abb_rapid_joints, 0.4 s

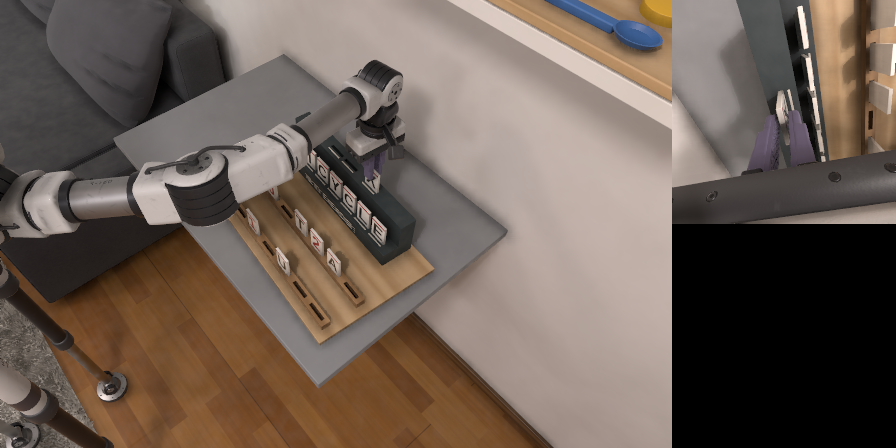R joints 41 101 -100 58 -76 87 -77, 886 -148 166, 0 0 -100, -100 -4 0, 12. Torso joints 596. Base. Camera 422 -733 987, 32 50 -81, 84 -54 0
MoveAbsJ [41.5,100.8,-100.1,57.9,-75.7,87.4,-77.4], vmax, fine, tool0;
g_MoveTo 11.8;
Set_torso [595.5];
Set_base [0.0,0.0,0.0];

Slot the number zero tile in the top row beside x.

MoveAbsJ [41.5,104.0,-98.2,57.6,-74.0,90.7,-77.3], vmax, fine, tool0;
g_MoveTo 20.8;
Set_base [0.1,-0.1,0.0];
